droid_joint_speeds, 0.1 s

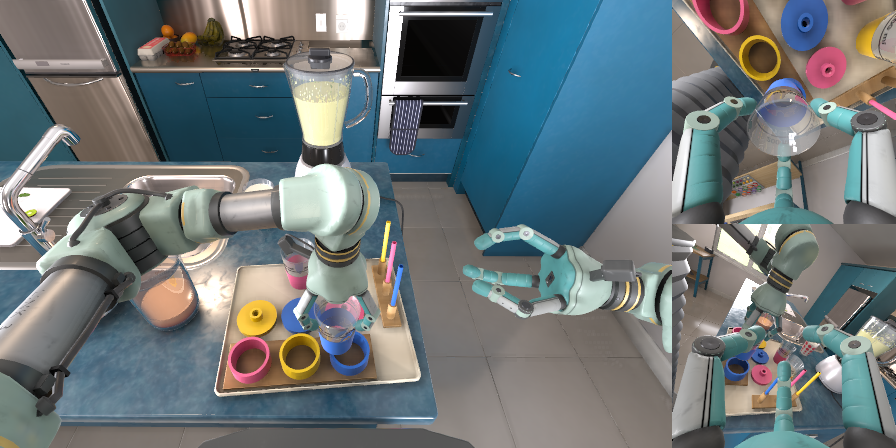R joints 4 48 5 117 151 -74 50, 393 -203 293, 21 98 0, 98 -21 0, 50, tips 0 -33 147, 29 16 146, -29 17 147. L joints 77 13 -78 112 128 -129 -38, 399 -3 171, 0 1 -100, 100 -1 0, 68, tips 0 42 146, 37 -21 146, -37 -21 146. Torso joints 503. Base. Head 0 43. Camera 108 -2 643, 73 0 -68, 0 -100 0

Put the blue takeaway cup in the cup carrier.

[0.01, 0.00, -0.01, 0.02, -0.03, 0.02, 0.01, 0.65, 0.000, 0.000, 0.000, 0.000, 0.000, 0.000, 0.000, 0.000, 0.000, -0.09, -0.01, -0.02, -0.01, -0.11, 0.01, -0.03, 0.62, 0.000, 0.000, 0.000, 0.013, 0.015, 0.001, 0.000, 0.000, 0.000, 0.000, 0.000, 0.000, 0.00, 0.00, 0.00]
